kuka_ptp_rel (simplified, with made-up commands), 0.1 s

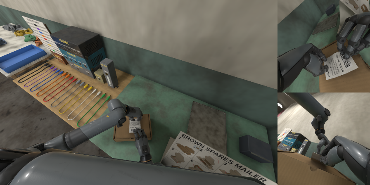R joints -10 25 -67 80 -129 -63 153, 305 50 894, 79 43 -43, 48 2 88, 0, tips 17 38 123, 24 50 125, 6 51 123, -13 47 120. L joints 3 40 -45 120 39 -56 -18, 391 62 886, 1 2 -100, -36 93 1, 14, tips 18 -34 122, 25 -64 124, 6 -66 124, -14 -67 121. Torso joints 804. Base. Camera 124 8 1551, 60 7 -80, 12 -99 0

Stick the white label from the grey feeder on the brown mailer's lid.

R: PTP_REL {A1 0.04, A2 0.06, A3 0.03, A4 0.02, A5 0.05, A6 0.03, A7 0.09}
L: PTP_REL {A1 0.15, A2 -0.24, A3 -0.18, A4 -0.63, A5 0.00, A6 0.29, A7 -0.20}
L: GRIP(23.2)
